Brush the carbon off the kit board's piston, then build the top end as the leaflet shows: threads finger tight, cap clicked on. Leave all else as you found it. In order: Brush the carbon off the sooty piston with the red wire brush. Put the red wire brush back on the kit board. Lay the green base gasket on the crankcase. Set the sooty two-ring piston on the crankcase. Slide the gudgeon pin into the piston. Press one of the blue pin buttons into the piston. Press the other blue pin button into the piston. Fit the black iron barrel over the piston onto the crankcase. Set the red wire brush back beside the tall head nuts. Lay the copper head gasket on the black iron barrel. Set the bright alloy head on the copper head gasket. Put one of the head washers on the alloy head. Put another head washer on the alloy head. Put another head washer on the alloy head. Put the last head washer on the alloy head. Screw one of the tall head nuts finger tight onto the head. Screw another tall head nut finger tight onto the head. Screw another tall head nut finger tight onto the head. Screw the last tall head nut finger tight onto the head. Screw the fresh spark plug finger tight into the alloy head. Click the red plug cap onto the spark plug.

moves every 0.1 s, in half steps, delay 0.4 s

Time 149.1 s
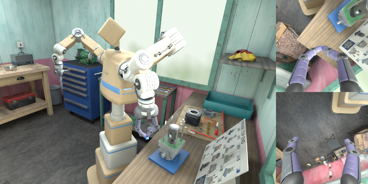C521 R343621577500600500546500411126t500426646i500574647e378519608 L517600387508599512597489523000t500508646i500493647e539511423

L511498510509536503500
L512498513509536503500
L511498512510536501500
L511498512510536501500
L509498510511536504500
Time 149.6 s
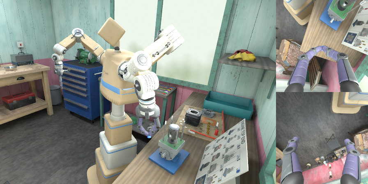C521 R342621577500600500546500411126t500426646i500574647e378519608 L520600390513598517598490484000t500508646i500493647e537509423

L511498512511536504500
L512498513511536504500
L511498512511534504500
L511498510511534504500
L511498510511534506500
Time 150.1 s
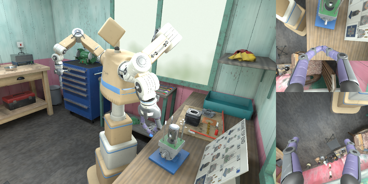C521 R342621577500600500546500411126t500426646i500574647e378519608 L523601393517596522587496451000t500508646i500493647e534507422

L511498512513536507500
L511498512513536507500
L511498512513534505500
L511498512513534505500e498506493
L511498512513534507500e509512493
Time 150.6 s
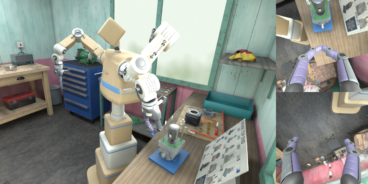C521 R342621577500600500546500411126t500426646i500574647e378519608 L526601396520594526566506425000t500508646i500493647e531506422

L513498511513534507500e502506494
L513498511514534507500
L511498512516534508500
L509498512514534509500
L511498512514532509500
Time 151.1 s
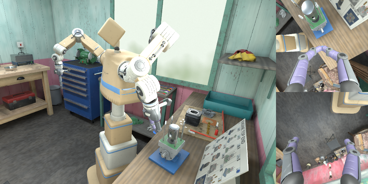C521 R342621577500600500546500411126t500426646i500574647e378519608 L528601399524592530538520409000t500508646i500493647e531506421

L512498513516532510500
L513498511516532510500
L511498510516534510500
L509498512516534510500
L511498512516532508500
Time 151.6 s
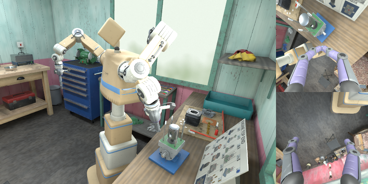C521 R342621577500600500546500411126t500426646i500574647e378519608 L531601401528590535506535406000t500508646i500493647e529506420

L511498512514532509500
L511498512516532510500
L512498513516532510500
L511498510517532512500
L511498510517530512500
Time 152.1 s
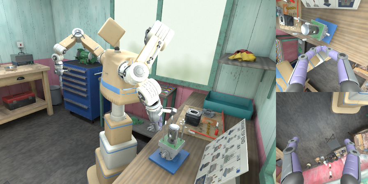C521 R342621577500600500546500411126t500426646i500574647e378519608 L534601404532586539473548416000t500508646i500493647e525505419

L511498510518530510500e501508492
L511498512519530511500e505510491
L511498512519530513500e499506491
L511498512517532512500
L511498512517532512500
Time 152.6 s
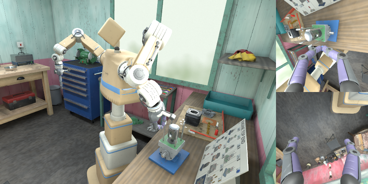C521 R342621577500600500546500411126t500426646i500574647e378519608 L537601407535583543446555437000t500508646i500493647e523505418

L512498513519530513500
L512498513519528513500
L511498510521528514500
L511498510521528514500
L511498512520528516500
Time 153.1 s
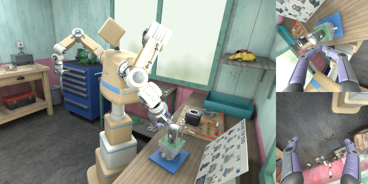C521 R342621577500600500546500411126t500426646i500574647e378519608 L539601410539580546424556466000t500508646i500493647e523506416

L511498512520528516500
L511498512521528514500
L511500512521528514500
L511500512520528516500
L512498513519528517500
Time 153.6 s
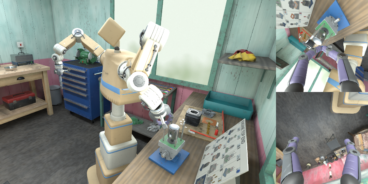C521 R342621577500600500546500411126t500426646i500574647e378519608 L542601412541576550412548499000t500508646i500493647e520506415

L513498511520526516500
L511500510522526516500
L511500512522526516500
L511500512522526516500
L511502512522526516500
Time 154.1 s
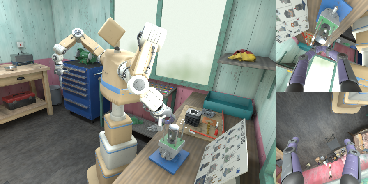C521 R342621577500600500546500411126t500426646i500574647e378519608 L545601415544572553411532531000t500508646i500493647e518507413

L511514512522526516500
L511528512520522516500
L508552507511514510500
L505570504e503552461
L501548503500502500500t500488494i500519490
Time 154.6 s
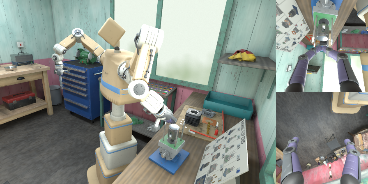C521 R342621577500600500546500411126t500426646i500574647e378519608 L547602418548567557418510557000t500508646i500493647e515509411

Lt500485493i500522488
L499500502499500502500t500487494i500520490
Lt500489495i500517491
hold
hold
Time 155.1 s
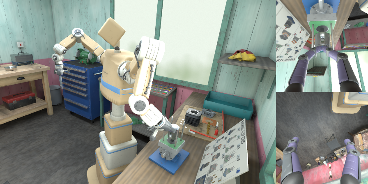C521 R343620577500600500546500411126t500426646i500574647e378519608 L548615419549565558424500565000t500508646i500493647e516518403

hold
L502496501
hold
hold
hold
L501512503
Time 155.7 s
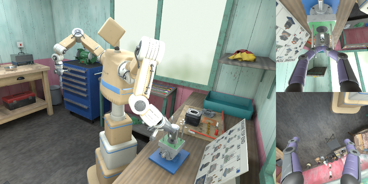C521 R343621577500600500546500411126t500426646i500574647e378519608 L548615419549565558424500564000t500508646i500493647e516519403

L501526503
L502522501
L502510501
hold
hold
L501498503
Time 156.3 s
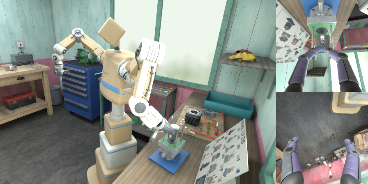C521 R342621577500600500546500411126t500426646i500574647e378519608 L548618419549565558424500564000t500508646i500493647e516521402

hold
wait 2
L506512508
L509524512
L512524515
L511516517
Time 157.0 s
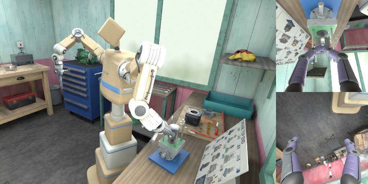C521 R343621577500600500546500411126t500426646i500574647e378519608 L548620418549565558424500564000t500508646i500493647e517522401

L509506512
hold
L501498503
hold
hold
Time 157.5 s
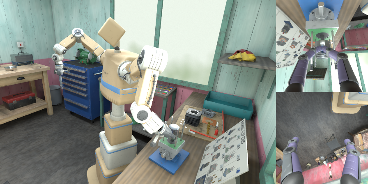C521 R343621577500600500546500411126t500426646i500574647e378519608 L550625421549565558424500564000t500508646i500493647e519526400

L506496506
L509496512
L510498514
L510498514
Lt500488494i500519490
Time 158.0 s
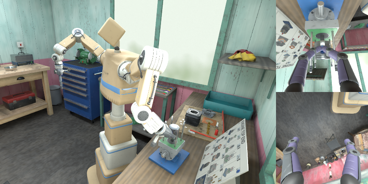C521 R342621577500600500546500411126t500426646i500574647e378519608 L551625421549565558424500564000t500508646i500493647e519526400

hold
hold
Lt500491496i500514493
Lt500492496i500512494
Lt500495498i500508496
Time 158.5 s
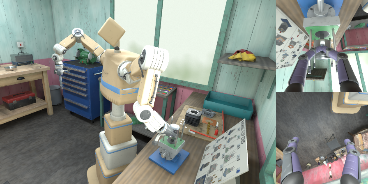C521 R343621577500600500546500411126t500426646i500574647e378519608 L553625424549565558424500564000t500508646i500493647e520526400

Lt500500499i500502498
Lt500503500i500497499
Lt500504500i500496500
Lt500503500i500496500
L501498503
Lt500502500
hold
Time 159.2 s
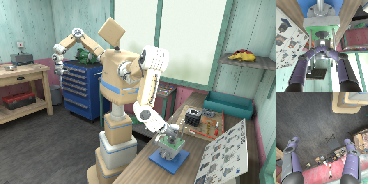C521 R343621577500600500546500411126t500426646i500574647e378519608 L553625424549565558424500564000t500508646i500493647e520526400

Lt500502501i500498501
hold
hold
hold
hold
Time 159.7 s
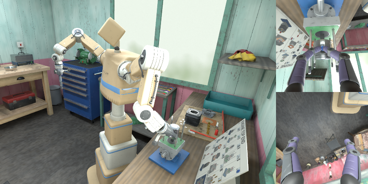C521 R343621577500600500546500411126t500426646i500574647e378519608 L553625424549565558424500564004t500511645i500490646e520526400

hold
L497498497
L493498491t500495500i500505500
L494498494
Lt500494500i500506500
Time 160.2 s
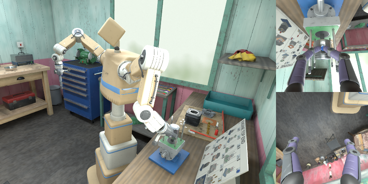C521 R343621577500600500546500411126t500426646i500574647e378519608 L552625424549565558424500564006t500511646i500489647e520526400

Lt500498499i500504498
Lt500492496i500512494
L502498505t500491496i500514494
L504498506t500496499i500506498
L506498508
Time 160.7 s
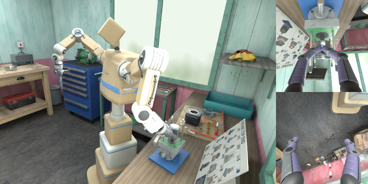C521 R342621577500600500546500411126t500426646i500574647e378519608 L551625422549565558424500564000t500507647i500493647e519526400

L506496508i500505498
L504496506
L503498503
Lt500497498
hold
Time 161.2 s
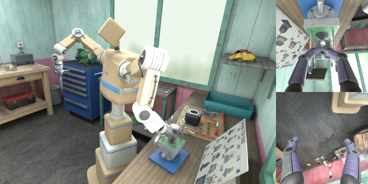C521 R343621577500600500546500411126t500426646i500574647e378519608 L552625423549565558424500564000t500507646i500494647e520526400

L498496499i500505498
L486492485
L473486469497502501500t500498499i500503498
L458480464496502505500t500513504i500488503
L446476466493502508500t500538505i500457505
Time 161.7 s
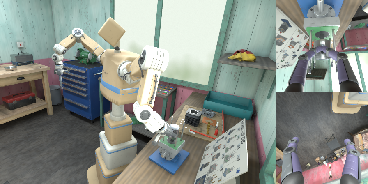C521 R343621577500600500546500411126t500426646i500574647e378519608 L552625423549565558424500564000t500507646i500494647e520526400

L440476471490504511500t500557501i500442502
L438478476488506515500t500550497i500447497
L442478479488506517500t500532495i500467494
L442478479488506517500
L440478479488504517500
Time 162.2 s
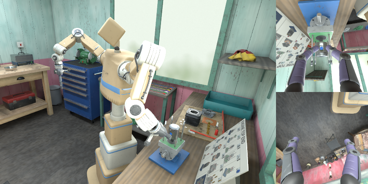C521 R342621577500600500546500411126t500426646i500574647e378519608 L541621415547570554425499566039t500529651i500473652e516523401

L440478479488504517500t500501499i500498499
L440478479488506517500
L440478479488506517500t500499500
L442480479488506517500
L440478477488506517500
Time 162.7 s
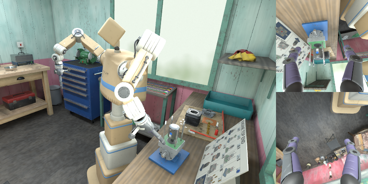C521 R342621577500600500546500411126t500426646i500574647e378519608 L524616408538582543429496570125t500571647i500430647e516514407

L442478479488506517500
L442480479486506516500e512504502
L442480479486506514500e511508498
L440478477486506514500
L440478477486506514500
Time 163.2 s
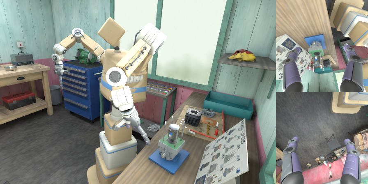C521 R342621577500600500546500411126t500426646i500574647e378519608 L507611401527591530434494575124t500570646i500430647e517509411

L440480479486506514500
L440480479486506516500e500506494
L443480480486506516500e501510490
L442478478486506516500e494504494
L444480478486506514500e484498497
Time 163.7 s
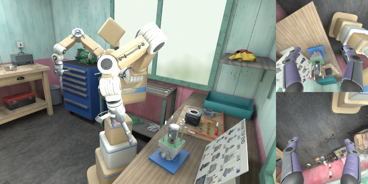C521 R342621577500600500546500411126t500426646i500574647e378519608 L489606394516597517440496580124t500570646i500430647e518508412

L451484483488506511500e484498498
L462486489490506509500
L481490493494502506500
hold
hold
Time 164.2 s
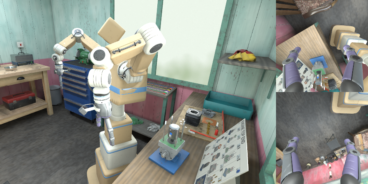C521 R343621577500600500546500411126t500426646i500574647e378519608 L473601388503600504445499584124t500570646i500430647e516508411

hold
hold
hold
B500500502
B499500508
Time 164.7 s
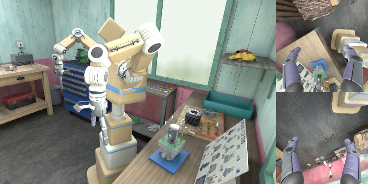C521 R342621577500600500546500411126t500426646i500574647e378519609 L469600386500600500446500584124t500570646i500430647e515508411

B497500517
B495500527
B494500535
B492500544
B491499551
B490499558
B488499565
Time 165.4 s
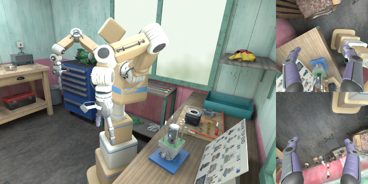C521 R341621572500600500550500413126t500426646i500574647e375519605 L476600387500600500442500582124t500570646i500430647e522508414

B488500569
B487499574
B486499578
B486499580
B486499582
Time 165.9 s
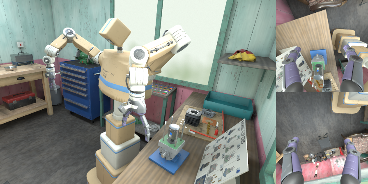C521 R339621547500600500566500425126t500426646i500574647e366519586 L509600393500600500427500568124t500570646i500430647e548508429

B486499581
B486499581
B487499578
B487499574
B488499569
